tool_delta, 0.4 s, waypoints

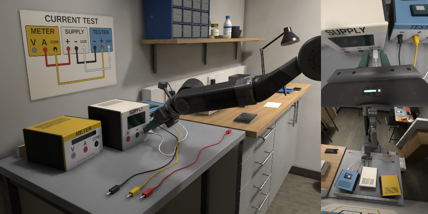R -43 309 955, -62 65 44, 57 0 82, 31. Camera 369, 0 24 97, 100 2 0

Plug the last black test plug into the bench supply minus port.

R516450447521501482507
